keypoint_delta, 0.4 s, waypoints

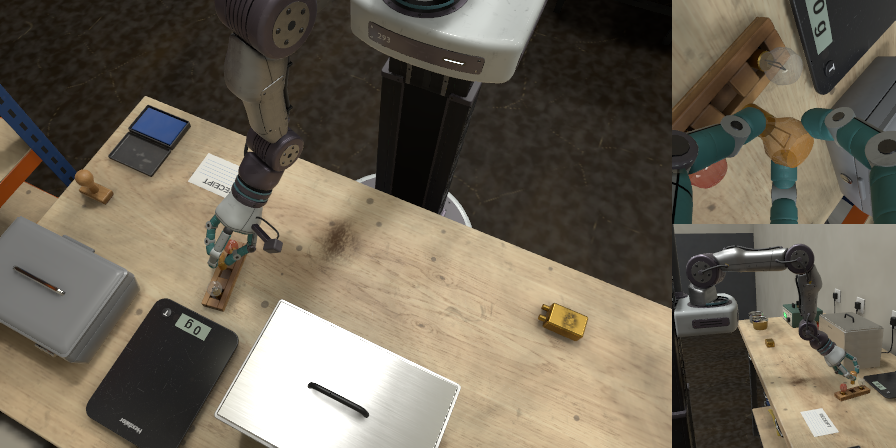R -224 796 354, -49 73 -48, -82 -57 -2, 23, tips 0 -19 123, 15 9 123, -16 9 123. Camera 875, -3 89 46, 100 3 0

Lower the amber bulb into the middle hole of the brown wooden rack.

R498503500488493500512510501t500502499i498498499m503498499
